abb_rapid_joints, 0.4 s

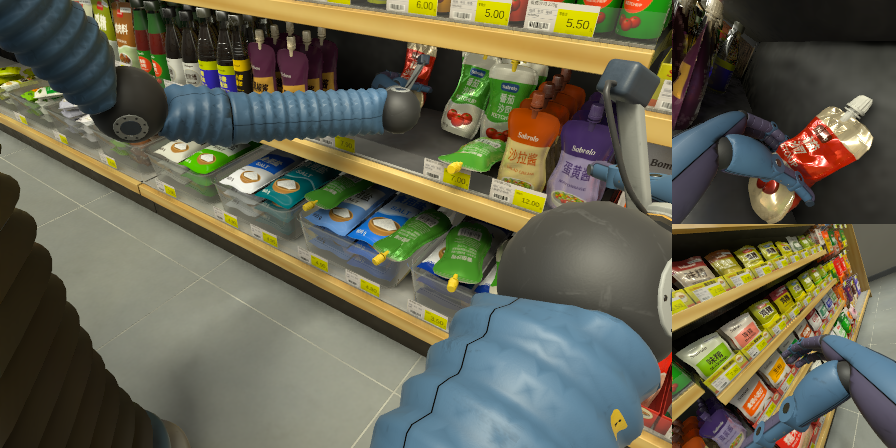R joints 30 24 -35 106 3 -32 110, 797 -17 657, 45 86 -26, 89 -46 0, 116, tips 15 -27 139, 23 111 142, 6 111 142, -11 111 137. L joints 29 21 3 62 115 68 -8, 783 768 469, 70 67 -24, 68 -73 -8, 43, tips 14 2 143, 22 -58 141, 6 -54 142, -10 -62 138. Torso joints 209. Camera 468 -317 866, 10 81 -58, 99 -13 -2
T_ROB_R: MoveAbsJ [30.1,24.4,-35.2,105.7,2.7,-32.0,110.0], vmax, fine, tool0;
T_ROB_R: g_MoveTo 116.2;
T_ROB_R: Set_thumb [15.0,-27.0,138.7];
T_ROB_R: Set_index [23.0,110.7,142.2];
T_ROB_R: Set_middle [6.1,111.0,142.1];
T_ROB_R: Set_ring [-10.5,111.5,137.5];
T_ROB_L: MoveAbsJ [29.1,21.1,3.3,61.9,115.1,67.9,-8.0], vmax, fine, tool0;
T_ROB_L: g_MoveTo 43.3;
T_ROB_L: Set_thumb [14.2,2.2,143.0];
T_ROB_L: Set_index [22.5,-58.1,140.8];
T_ROB_L: Set_middle [6.1,-54.1,141.9];
T_ROB_L: Set_ring [-10.3,-61.8,138.5];
Set_torso [209.3];

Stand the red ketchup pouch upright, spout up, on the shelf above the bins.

T_ROB_L: MoveAbsJ [29.1,21.0,3.4,62.0,115.3,67.8,-8.2], vmax, fine, tool0;
T_ROB_L: g_MoveTo 50.3;
T_ROB_L: Set_thumb [14.2,4.2,144.0];
T_ROB_L: Set_index [21.5,-64.8,142.9];
T_ROB_L: Set_middle [6.1,-57.1,141.9];
T_ROB_L: Set_ring [-9.3,-66.9,138.5];
